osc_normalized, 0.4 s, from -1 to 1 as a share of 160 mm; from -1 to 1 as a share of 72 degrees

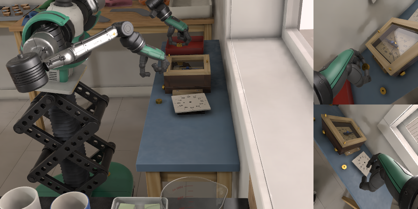R 421 -241 992, 0 0 -100, 91 41 1, 18, tips 17 24 106, 17 70 108, 6 43 74, -10 40 66, -22 39 60. L 503 130 968, 1 1 -100, -98 19 -1, 10, tips 17 -30 107, 18 -63 108, 6 -45 63, -10 -43 56, -22 -42 51. Base. Camera 549 -1508 1552, -9 88 -47, 100 7 -7

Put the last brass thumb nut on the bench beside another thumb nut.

[0.000, 0.000, 0.000, 0.000, 0.000, 0.000, 0.62, 0.000, 0.000, 0.000, 0.000, 0.000, 0.000, 0.000, 0.000, 0.000, 0.000, 0.000, 0.000, 0.000, 0.000, 0.000, -0.272, 0.338, -0.372, 0.000, 0.001, -0.319, 1.00, 0.000, 0.000, 0.000, 0.000, 0.000, 0.000, 0.000, 0.000, 0.000, 0.000, 0.000, 0.000, 0.000, 0.000, 0.000, 0.000, 0.000, 0.000]
